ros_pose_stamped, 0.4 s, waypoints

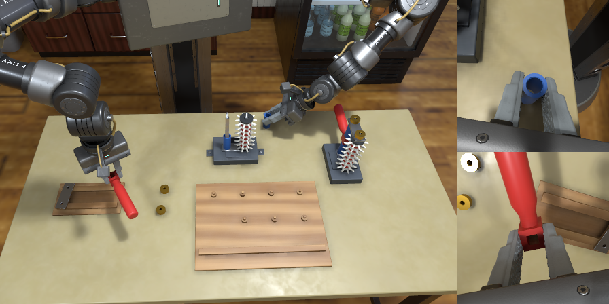R 444 -289 887, 1 0 -100, 25 -97 0, 23. L 298 189 799, -31 -64 -71, -90 44 0, 21. Base. Camera 1020 -176 1672, -57 19 -80, 29 96 2
right_pose: {position: {x: 0.4437, y: -0.2887, z: 0.8868}, orientation: {x: 0.992, y: 0.128, z: 0.003, w: 0.002}}
right_gripper: {position: 0.0234}
left_pose: {position: {x: 0.2979, y: 0.1888, z: 0.7994}, orientation: {x: 0.488, y: -0.784, z: 0.204, w: 0.324}}
left_gripper: {position: 0.0206}
base: {forward: 0.0000, left: 0.0000, turn_left: 0.000}

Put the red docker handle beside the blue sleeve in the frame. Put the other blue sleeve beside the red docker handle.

right_pose: {position: {x: 0.4104, y: -0.2081, z: 0.9131}, orientation: {x: 0.994, y: -0.105, z: 0.002, w: 0.001}}
right_gripper: {position: 0.0000}
left_pose: {position: {x: 0.2977, y: 0.1886, z: 0.7996}, orientation: {x: 0.488, y: -0.784, z: 0.204, w: 0.324}}
left_gripper: {position: 0.0000}
base: {forward: 0.0001, left: 0.0000, turn_left: 0.000}
